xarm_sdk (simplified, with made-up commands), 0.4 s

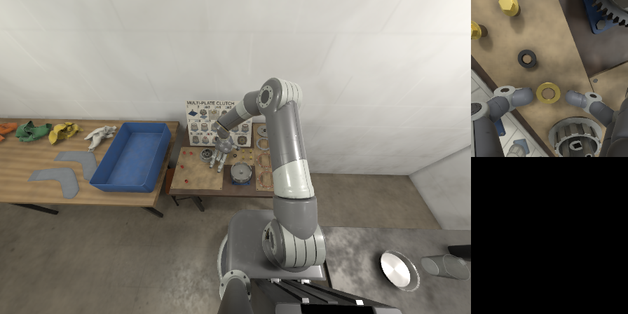R 582 237 12, 0 0 -100, -87 50 0, 45, tips 0 -36 158, 30 123 159, 0 33 160, -30 122 159. Camera 10 159 875, 55 1 -84, 3 -100 0
arm.set_servo_cartesian([581.8, 236.9, 11.7, -179.9, -0.1, -119.9])
arm.set_gripper_position(254)
arm.move_thumb(0.0, -35.5, 157.7)
arm.move_index(30.3, 122.7, 158.8)
arm.move_middle(0.0, 33.2, 159.7)
arm.move_ring(-30.3, 122.2, 159.2)

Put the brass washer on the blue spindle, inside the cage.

arm.set_servo_cartesian([581.8, 236.9, 11.0, -179.8, 0.0, -119.9])
arm.set_gripper_position(210)
arm.move_thumb(0.0, -32.5, 157.7)
arm.move_index(30.3, 125.2, 156.4)
arm.move_middle(0.0, 28.2, 159.7)
arm.move_ring(-30.3, 124.3, 157.2)
